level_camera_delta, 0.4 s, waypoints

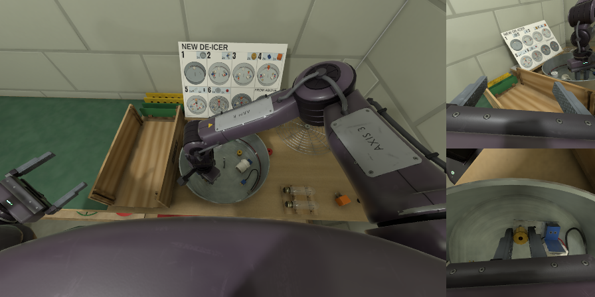R -65 636 239, 0 100 0, -78 0 63, 24. L -424 415 176, 60 7 80, 74 34 -58, 110. Base. Camera 682, 0 86 51, 100 0 0

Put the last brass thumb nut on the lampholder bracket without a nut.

R501503500500501500476 L501499500500500500500 B500499500
